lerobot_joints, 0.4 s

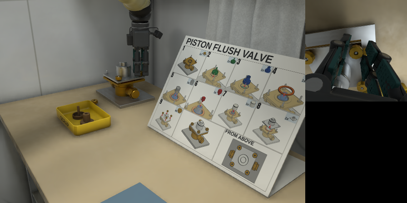R joints 106 -8 50 52 -48 -70 70, 905 188 111, -1 0 -100, -41 -91 0, 30. Torso joints 596. Camera 332 -757 437, 51 77 -38, 83 -55 0
{"j1.pos": 106.3, "j2.pos": -7.8, "j3.pos": 49.5, "j4.pos": 51.9, "j5.pos": -48.3, "j6.pos": -70.4, "j7.pos": 70.1, "grip.pos": 27, "t1.pos": 595.9}

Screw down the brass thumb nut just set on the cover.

{"j1.pos": 103.9, "j2.pos": -6.1, "j3.pos": 55.5, "j4.pos": 51.9, "j5.pos": -55.2, "j6.pos": -72.8, "j7.pos": 23.8, "grip.pos": 27, "t1.pos": 596.2}
